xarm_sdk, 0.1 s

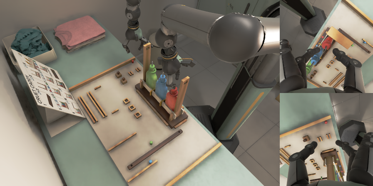R 551 -196 155, 1 1 -100, -96 -28 -1, 51, tips 0 -35 145, 23 100 132, 0 33 147, -23 102 129. L 387 165 276, -25 5 -97, 46 88 -7, 34, tips 0 27 144, 23 -98 133, 0 -25 146, -23 -98 133. Base. Camera 569 719 949, -3 -60 -80, -100 7 -1
right.set_servo_cartesian([550.5, -195.6, 154.8, -179.5, 0.3, -74.0])
right.set_gripper_position(342)
right.move_thumb(0.0, -34.9, 145.0)
right.move_index(23.0, 99.9, 131.6)
right.move_middle(0.0, 33.5, 146.7)
right.move_ring(-23.0, 102.4, 128.9)
left.set_servo_cartesian([387.3, 165.0, 276.5, -175.7, -14.2, 151.3])
left.set_gripper_position(229)
left.move_thumb(0.0, 26.9, 144.3)
left.move_index(23.0, -98.0, 133.2)
left.move_middle(0.0, -24.7, 146.2)
left.move_ring(-23.0, -97.6, 133.4)
base.move(0.0, 0.0, 0.0)

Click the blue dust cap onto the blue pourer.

right.set_servo_cartesian([550.6, -195.5, 154.8, -179.4, 0.3, -74.0])
right.set_gripper_position(346)
right.move_thumb(0.0, -35.3, 145.0)
right.move_index(23.0, 103.1, 128.5)
right.move_middle(0.0, 34.1, 146.7)
right.move_ring(-23.0, 102.5, 128.8)
left.set_servo_cartesian([404.3, 178.3, 295.4, -175.4, -13.6, 150.5])
left.set_gripper_position(216)
left.move_thumb(0.0, 26.1, 144.4)
left.move_index(23.0, -101.8, 129.6)
left.move_middle(0.0, -24.2, 146.3)
left.move_ring(-23.0, -101.5, 129.5)
